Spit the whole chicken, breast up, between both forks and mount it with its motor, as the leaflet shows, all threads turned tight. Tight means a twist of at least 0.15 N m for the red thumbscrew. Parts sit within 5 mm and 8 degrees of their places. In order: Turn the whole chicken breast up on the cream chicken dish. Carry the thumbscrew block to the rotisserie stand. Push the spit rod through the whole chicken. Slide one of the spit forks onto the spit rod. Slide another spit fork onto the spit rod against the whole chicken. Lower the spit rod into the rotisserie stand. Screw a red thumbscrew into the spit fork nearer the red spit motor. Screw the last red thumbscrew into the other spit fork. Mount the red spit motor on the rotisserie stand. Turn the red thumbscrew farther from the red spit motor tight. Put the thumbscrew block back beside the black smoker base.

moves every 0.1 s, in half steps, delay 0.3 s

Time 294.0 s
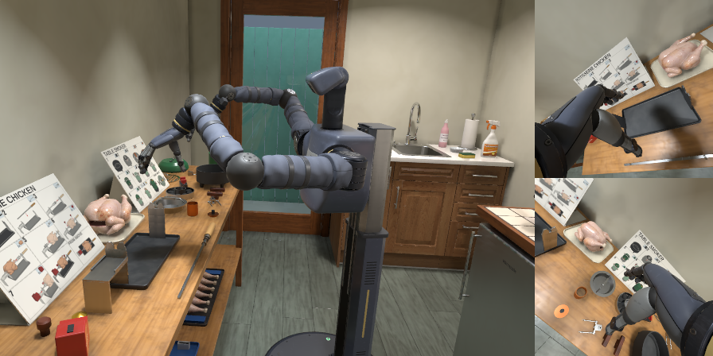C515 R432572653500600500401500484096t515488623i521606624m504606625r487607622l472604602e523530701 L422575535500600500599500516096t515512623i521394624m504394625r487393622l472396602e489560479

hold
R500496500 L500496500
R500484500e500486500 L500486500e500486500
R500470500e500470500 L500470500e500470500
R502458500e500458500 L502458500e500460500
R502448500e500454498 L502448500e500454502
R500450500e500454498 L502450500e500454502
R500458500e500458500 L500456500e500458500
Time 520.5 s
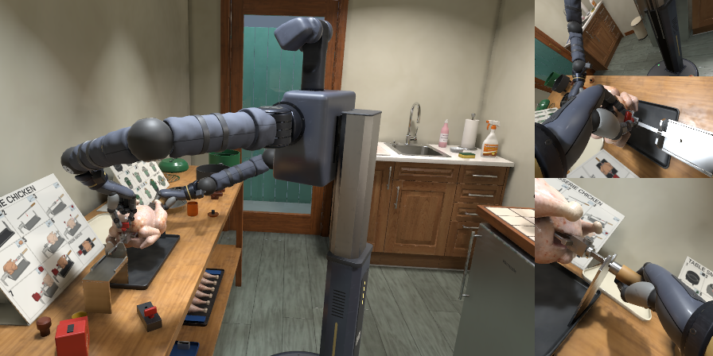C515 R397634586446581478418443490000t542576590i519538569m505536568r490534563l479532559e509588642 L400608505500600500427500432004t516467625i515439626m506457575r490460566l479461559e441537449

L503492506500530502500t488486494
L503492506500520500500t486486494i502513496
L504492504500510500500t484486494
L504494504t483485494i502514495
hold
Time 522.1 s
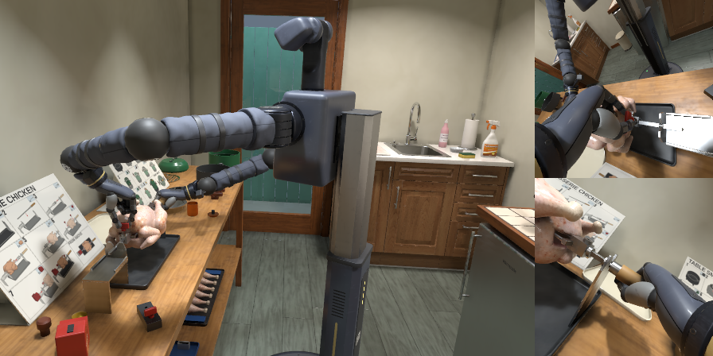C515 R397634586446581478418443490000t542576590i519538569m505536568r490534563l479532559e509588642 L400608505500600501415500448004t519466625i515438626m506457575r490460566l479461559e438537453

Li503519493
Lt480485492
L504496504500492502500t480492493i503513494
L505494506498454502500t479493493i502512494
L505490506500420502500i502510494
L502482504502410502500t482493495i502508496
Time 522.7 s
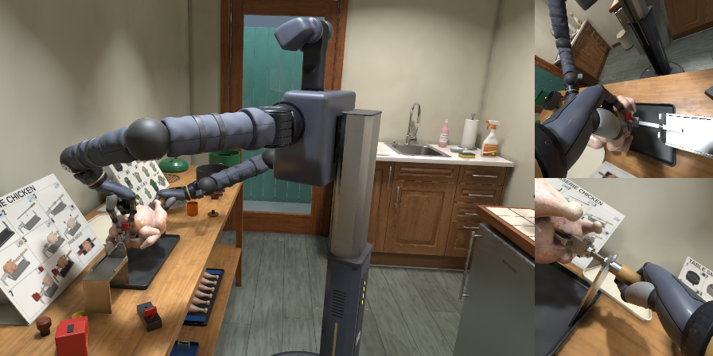C515 R397634586446581478418443490000t542576590i519538569m505536568r490534563l479532559e508587642 L400608505500600501416500446004t518467625i515439626m506457575r490460566l479461559e438537453

L500470504502418502500i502506497
L501454506502438502500t490495496i501504498
L504442502500458500500i500502499
R504494500490498503500 L511438489500478500500t511506504i498491504
R504494500 L521444470500486500500t515508505i498489504
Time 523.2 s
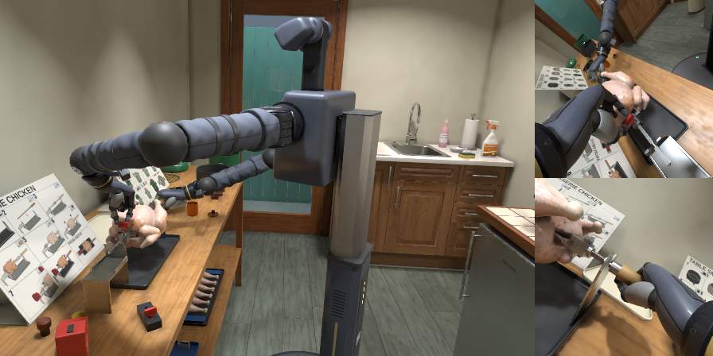C515 R398634586447582478418444490000t542576590i519538569m505536568r490534563l479532559e509587642 L400605506499600500472500404000t500465620i517445621m506457575r490460566l479461559e450537440

R504494500490498505500 L540464442500480500500t514507505
R504494498 L552482420500474500500
R506494497488498503500e510512497 L557492414500470500500t503502501e608514455
R504494498488498503500e508508497 L558498416500470500500e611520462
Re508508497 L558504418500470500500
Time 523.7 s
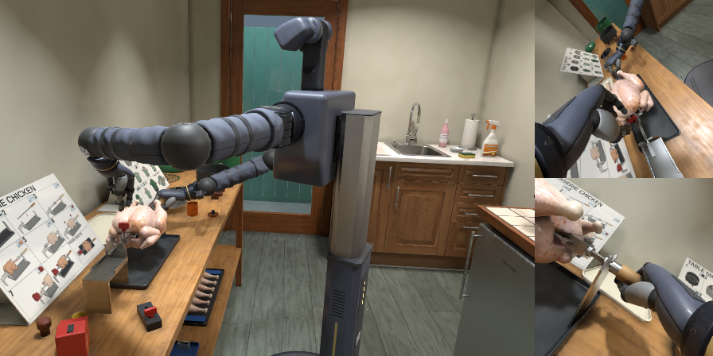C515 R397634586445581478419442489000t543576590i519538569m505536568r490534563l479532559e509588641 L406592497499600500496500400010t513471624i516436625m506457575r490460566l479461559e464535430

Re510512497 L558512418500470498500
Re510512499 L556518418500472498500
Re510510499 L554522418500472500500
Re510510499 L554526420500472500500
Re510512497 L551538424500474500500
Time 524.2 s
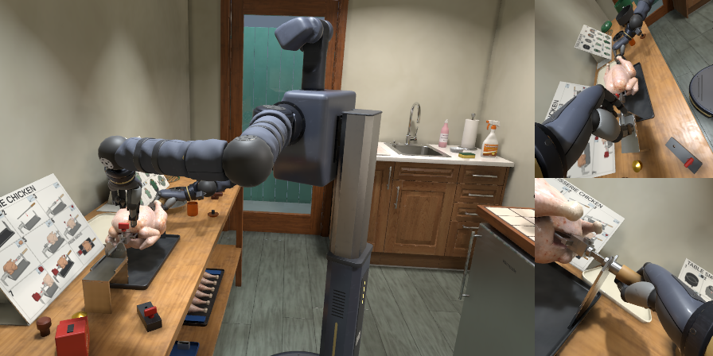C515 R397633586444580478420441490000t542576590i519538569m505536568r490534562l479532559e509589641 L420593473499600500525500403011t515472625i515435625m506457575r490460566l479461559e494539420

Re512512497 L543554433500476500500
Re512512497 L533572452498482500500
Re510512499 L519586474498490500500
Re510512499 L507592489
Re512512499 L502590498
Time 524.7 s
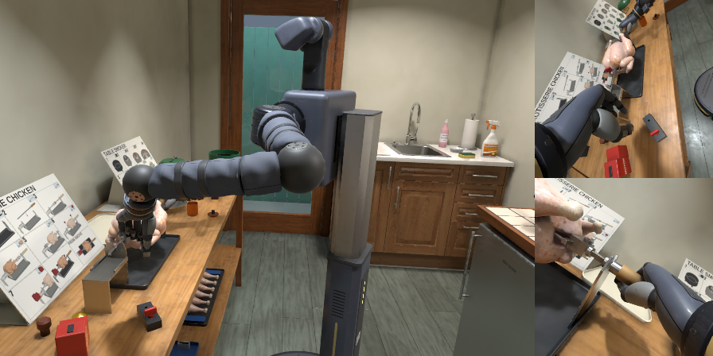C515 R397633586444580478420441490000t543576590i519538569m505536568r490534562l479532559e509588641 L433605453499600501548501412011t515472625i515435625m506457575r490460566l479461559e517542420

Re512512497 L500580502500500500500
Re512512497 L502564502
Re510512497 L502542502
Re510512497 L502518502
Re510512497
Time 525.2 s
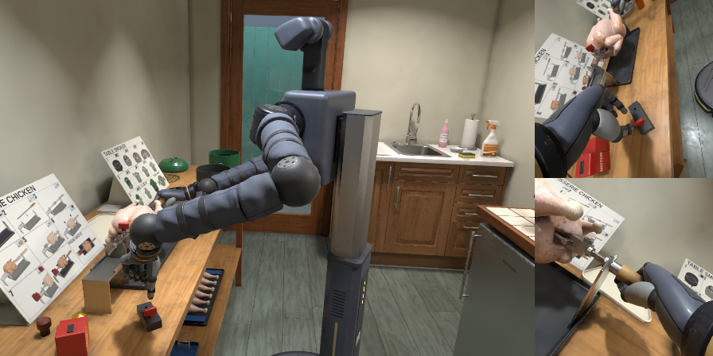C515 R397634586444580478420441490000t543576590i519538569m505536568r490534562l479532559e509588641 L434629450500600500550501413011t515472625i515435625m506457575r490460566l479461559e516549421

Re512512497 L502498500
Re512514497
Re512514497
Re510512497
Re512512497
Re512514497
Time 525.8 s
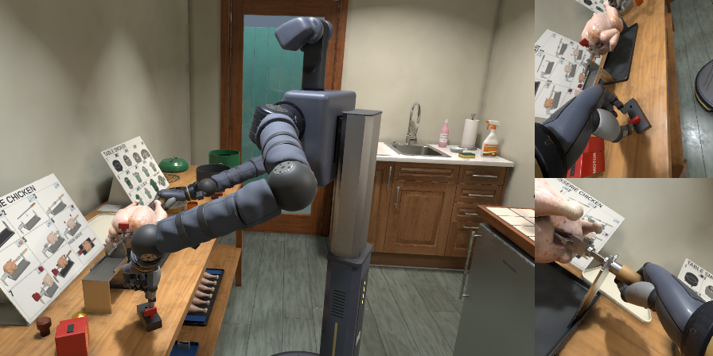C515 R397634586444580478420441490000t543576590i519538569m505536568r490534562l479532559e509588641 L434633450499600500550500413011t515472625i515435625m506457575r490460566l479461559e514551421

Re512514497 L500500502
Re512514497
Re512514495 L498500502
Re510514495 L500500500
Re512512497
Re512512497
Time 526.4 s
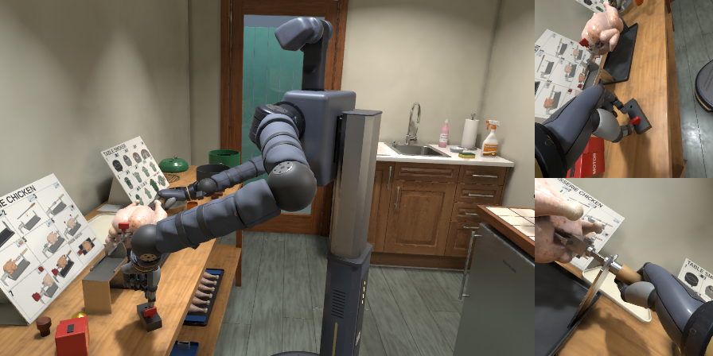C515 R397634586444580478420441490000t543576590i519538569m505536568r490534562l479532559e509588641 L434633450499600500550500413011t515472625i515435625m506457575r490460566l479461559e514551421

Re512514497
Re512514497
Re512512497 L502500502
Re512514497 L504514504500498500500
Re512514497 L506530503
Re512512497 L506532501500498500500
